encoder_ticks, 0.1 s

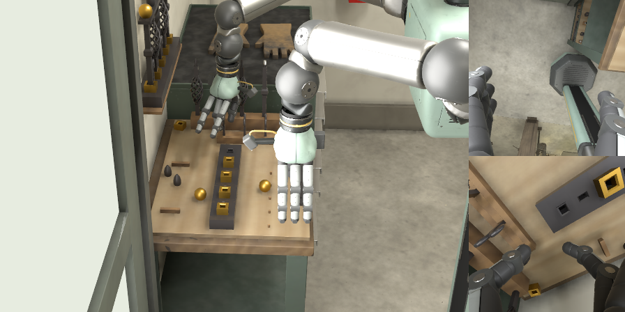R joints 89 50 -102 89 -75 -2 69, 567 -323 970, 5 1 -100, 49 87 4, 39, tips 0 -29 144, 23 102 129, 0 27 147, -23 102 129. L joints 155 58 -142 127 -78 28 -123, 409 338 1183, 0 0 -100, 0 -100 0, 126, tips 0 76 145, 23 -74 147, 0 -74 147, -23 -74 147. Torso joints 837. Base. Camera 479 1578 2025, 3 -85 -52, -100 -3 -1
3061,2612,893,3061,1195,2030,2831,39,0,-29,144,23,102,129,0,27,147,-23,102,129,3806,2704,431,3492,1162,2361,652,126,0,76,145,23,-74,147,0,-74,147,-23,-74,147,837,0,0,2048

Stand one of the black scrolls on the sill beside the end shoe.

3083,2628,864,3053,1211,2043,3020,40,0,-30,144,23,102,130,0,28,147,-23,102,129,3805,2704,431,3492,1163,2361,652,126,0,76,145,23,-74,147,0,-74,147,-23,-74,147,838,0,0,2048
